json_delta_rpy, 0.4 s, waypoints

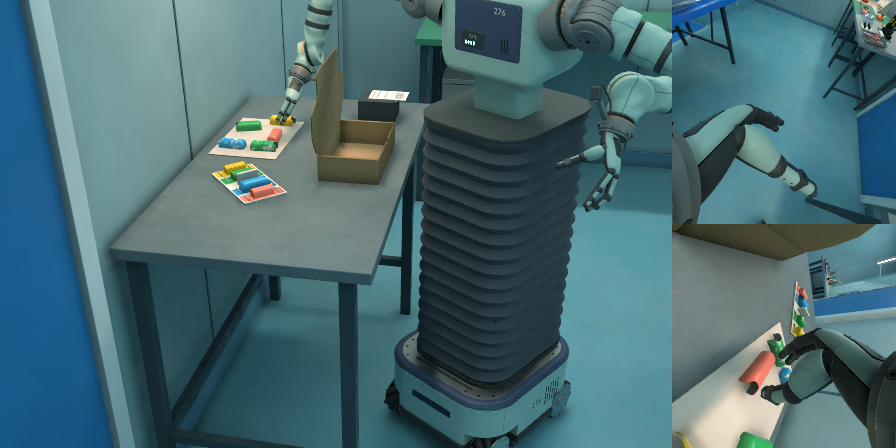R 219 -599 69, 32 -37 -88, 76 65 0, 45, tips 13 11 104, 18 68 105, 3 68 105. L 357 423 237, 59 -52 -61, -31 -85 42, 81, tips 13 10 103, 18 -89 104, 3 -89 105. Base. Camera 1573 1087 876, -60 -65 -47, -73 69 -2

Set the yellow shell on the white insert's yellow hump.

{"right": {"position": {"x": -81.0, "y": -64.2, "z": -3.1}, "rotation": {"roll": -0.3, "pitch": 0.1, "yaw": -10.5}, "grip": 0.56, "thumb": {"thumb_x": 0.2, "thumb_y": -0.4, "thumb_z": 0.6}, "index": {"index_x": 0.0, "index_y": 0.2, "index_z": 0.0}, "middle": {"middle_x": 0.0, "middle_y": 0.1, "middle_z": 0.0}}, "left": {"position": {"x": -0.2, "y": -0.1, "z": 0.1}, "rotation": {"roll": 0.0, "pitch": 0.1, "yaw": 0.0}}, "base": {"forward": -0.1, "left": -0.1, "turn_left": 0.0}}
